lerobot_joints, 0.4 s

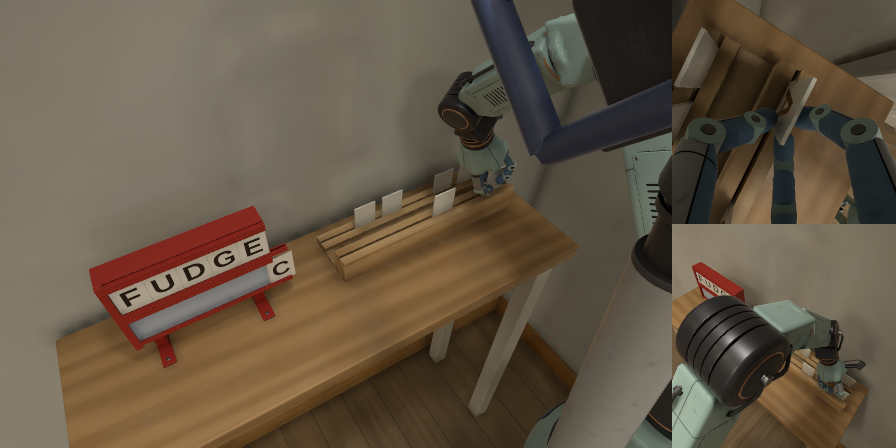R joints -10 23 105 -36 50 -159, 488 -26 92, 10 -42 -90, -97 -23 0, 15, tips 0 -15 147, 14 8 147, -13 7 147. Torso joints 283. Base. Camera -154 444 765, 67 -14 -73, -25 -97 -5
{"j1.pos": -9.6, "j2.pos": 22.5, "j3.pos": 104.6, "j4.pos": -36.2, "j5.pos": 49.6, "j6.pos": -159.0, "grip.pos": 10, "thumb_x.pos": 0.0, "thumb_y.pos": -15.1, "thumb_z.pos": 146.7, "index_x.pos": 14.1, "index_y.pos": 8.1, "index_z.pos": 146.7, "middle_x.pos": -12.7, "middle_y.pos": 7.1, "middle_z.pos": 147.0, "t1.pos": 282.5, "forward.pos": 0.0, "left.pos": 0.0, "turn_left.pos": 0.0}

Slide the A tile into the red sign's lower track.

{"j1.pos": -9.2, "j2.pos": 23.4, "j3.pos": 104.7, "j4.pos": -36.7, "j5.pos": 48.5, "j6.pos": -158.6, "grip.pos": 2, "thumb_x.pos": 0.0, "thumb_y.pos": -11.1, "thumb_z.pos": 146.8, "index_x.pos": 6.2, "index_y.pos": 3.8, "index_z.pos": 146.9, "middle_x.pos": -9.1, "middle_y.pos": 4.7, "middle_z.pos": 147.2, "t1.pos": 282.6, "forward.pos": 0.0, "left.pos": 0.1, "turn_left.pos": 0.0}
